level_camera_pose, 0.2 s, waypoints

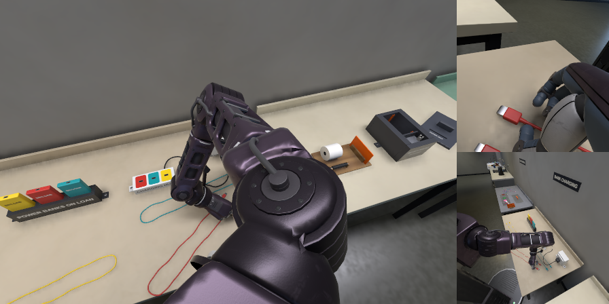R 3 695 302, 26 90 35, 80 0 -60, 15, tips 14 20 90, 14 58 91, 5 37 63, -8 34 56, -18 33 50. Base. Head -61 53. Camera 718, 0 80 60, 100 0 0
R501674325526590535580500440015t500500500i500500500m500500500r500500500l500500500 B500500500 E500500

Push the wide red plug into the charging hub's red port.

R501675325526590535580500440015t500499500r500500499 E501500
